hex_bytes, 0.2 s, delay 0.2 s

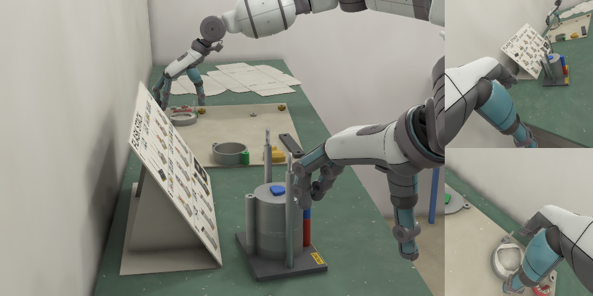R -150 546 1830, 0 100 1, -99 0 -17, 105, tips 21 -4 153, 29 119 157, 5 124 154. L 155 358 669, -4 97 23, 69 19 -70, 119, tips 22 14 152, 30 -130 154, 6 -130 154. Base. Camera 620, -1 36 93, 100 4 0

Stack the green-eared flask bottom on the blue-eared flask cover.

7FF80389D800800800245800800800800800800800800800800800800800800800000800800800800800800800800800800800800
